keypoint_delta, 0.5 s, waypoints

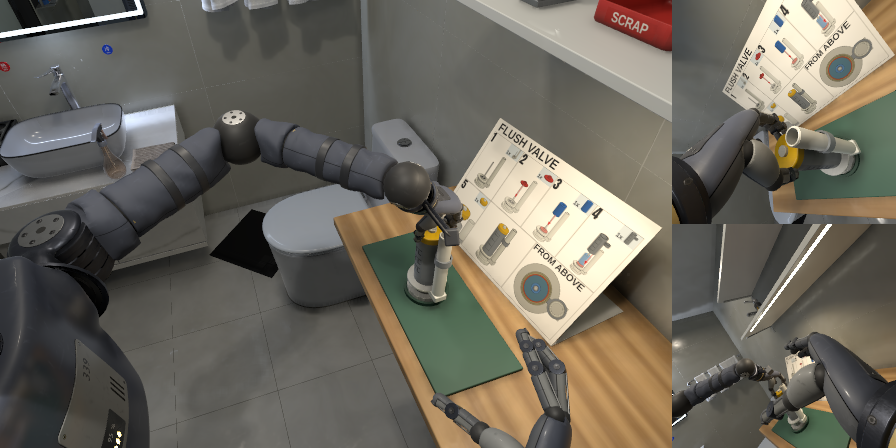R 133 470 249, -40 5 92, 82 -43 38, 96, tips 15 -12 123, 21 106 124, 4 106 125, -13 107 122, -28 104 102. L 149 625 636, -14 96 25, -85 1 -52, 49, tips 13 -13 124, 25 -77 125, 9 -77 124, -10 -43 56, -22 -42 51. Camera 819, -5 68 73, 100 7 0

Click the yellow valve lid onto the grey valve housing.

R499500500 L499503500513499510489500491t510435466i495533489m497532487r499500500l501500500
